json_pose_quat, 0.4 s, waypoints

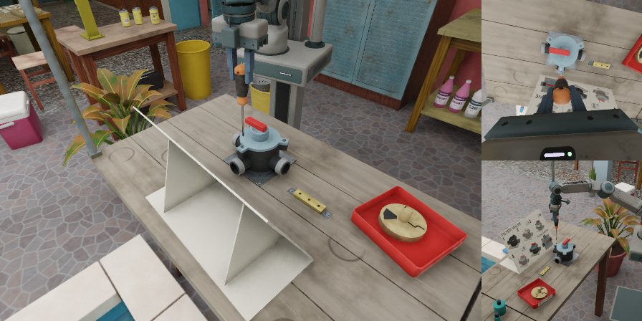R 677 257 302, -1 0 -100, -2 100 0, 30. Camera 1201 613 581, -63 -44 -65, -55 83 -3
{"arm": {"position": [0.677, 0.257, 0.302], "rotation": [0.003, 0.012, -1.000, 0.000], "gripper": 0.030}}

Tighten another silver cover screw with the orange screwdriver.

{"arm": {"position": [0.677, 0.258, 0.293], "rotation": [0.001, 0.158, -0.987, 0.002], "gripper": 0.020}}
